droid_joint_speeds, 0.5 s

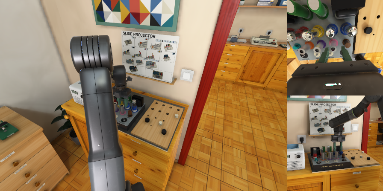R joints 11 42 74 0 64 39, 594 -169 137, 0 0 -100, -76 -65 0, 41. Torso joints 480. Base. Camera -86 -34 689, 75 -31 -58, -38 -92 0

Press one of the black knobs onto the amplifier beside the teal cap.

[0.36, -0.07, 0.18, 0.00, -0.10, -0.36, 0.63, 0.000, 0.000, 0.000, 0.000]
